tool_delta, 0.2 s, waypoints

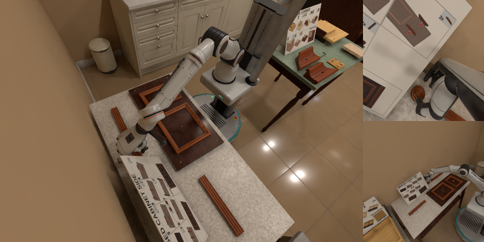R -176 831 285, 0 100 1, -84 1 -54, 38, tips 21 25 167, 22 108 169, 9 62 105, -14 57 94, -30 55 85. Base. Camera 873, 6 86 51, 100 -7 0

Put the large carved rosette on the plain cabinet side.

R499501508499501500501t500500500i500500500m500500500r500500500l500500500
